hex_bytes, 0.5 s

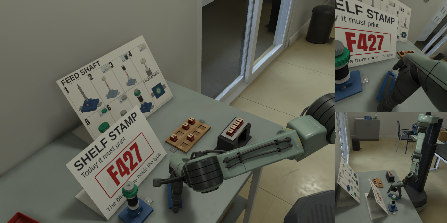R -31 714 495, -22 97 -1, -6 0 100, 80, tips 19 -12 148, 19 122 149, 8 52 90, -13 49 79. Camera 749, -4 64 77, 100 7 0

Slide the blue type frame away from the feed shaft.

7A581A9128008008004E9800800800800800800800800800800800800
